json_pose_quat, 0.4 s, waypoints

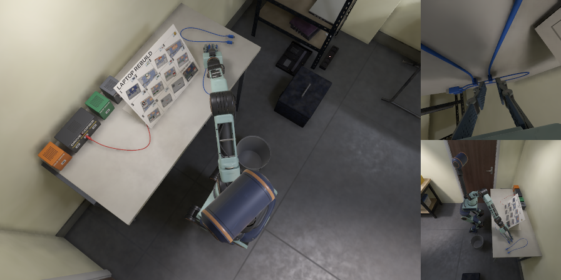R 519 -617 32, 54 -67 -51, 78 62 0, 28. Base. Camera -42 269 1501, 18 -28 -94, -85 -53 0
{"arm": {"position": [0.519, -0.617, 0.032], "rotation": [0.445, 0.379, 0.783, -0.213], "gripper": 0.028}, "base": [0.000, 0.000, 0.000]}

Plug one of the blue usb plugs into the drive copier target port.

{"arm": {"position": [0.519, -0.616, 0.020], "rotation": [0.447, 0.379, 0.781, -0.215]}}
